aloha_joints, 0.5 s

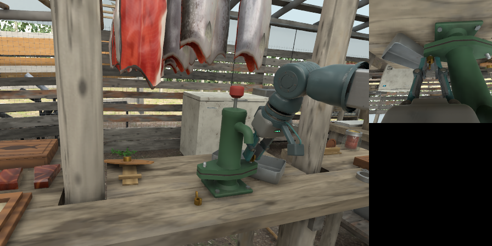R joints 8 93 85 104 -7 -66 16, 791 -129 91, 44 -18 -88, 38 92 0, 17. Torso joints 623. Base. Camera 501 384 297, 72 -65 -23, -66 -75 6
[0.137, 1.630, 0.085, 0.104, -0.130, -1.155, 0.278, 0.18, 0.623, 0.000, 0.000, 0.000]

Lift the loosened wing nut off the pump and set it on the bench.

[0.144, 1.659, 0.077, 0.096, -0.125, -1.183, 0.266, 0.10, 0.623, 0.000, 0.000, 0.000]
